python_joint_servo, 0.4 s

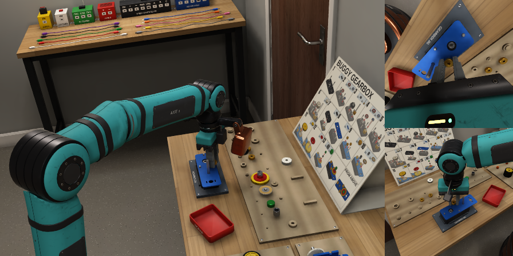R joints 13 4 103 0 73 80, 672 -137 65, 0 0 -100, 100 -4 0, 20. Camera -428 -597 928, 77 36 -53, 37 -93 -10
arm.servo_j([0.220, 0.070, 1.801, 0.001, 1.270, 1.393])
arm.gripper.move(0.020)

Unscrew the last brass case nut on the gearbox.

arm.servo_j([0.219, 0.070, 1.799, 0.000, 1.272, 0.395])
arm.gripper.move(0.000)
